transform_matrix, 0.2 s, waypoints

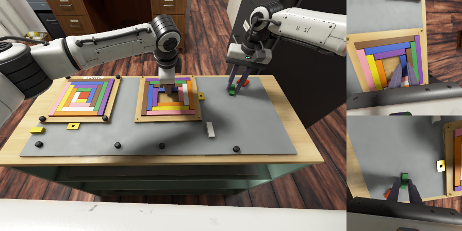R 593 -231 30, 0 0 -100, 28 96 0, 26. L 573 35 38, 28 1 -96, 96 6 28, 18. Base. Head 2 55. Camera 142 2 461, 58 2 -82, 3 -100 0
right matrix: -0.960 0.279 -0.001 0.593 0.279 0.960 0.004 -0.231 0.002 0.003 -1.000 0.030; gripper: 0.026
left matrix: -0.057 0.957 0.284 0.573 0.998 0.055 0.014 0.035 -0.002 0.284 -0.959 0.038; gripper: 0.018
base: 0.000 0.000 0.000
head: 0.029 0.958

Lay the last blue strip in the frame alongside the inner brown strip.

right gripper: 0.000
left matrix: -0.058 0.958 0.283 0.573 0.998 0.055 0.016 0.035 -0.001 0.283 -0.959 0.037; gripper: 0.033
